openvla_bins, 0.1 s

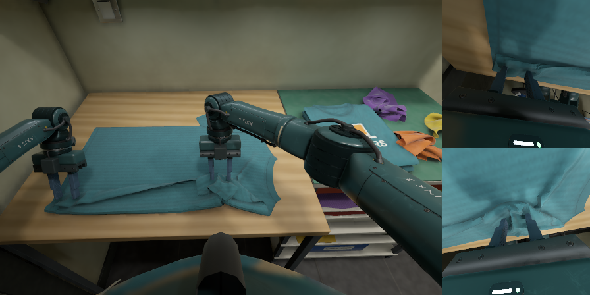R -2 82 640, 1 89 45, 100 -2 1, 37. L -432 129 605, 0 97 25, 100 -1 2, 38. Base. Head 0 46. Camera 1362, 0 -70 -72

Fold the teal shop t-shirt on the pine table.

129 119 122 134 128 128 94 129 118 124 136 128 128 87 128 128 128 128 128
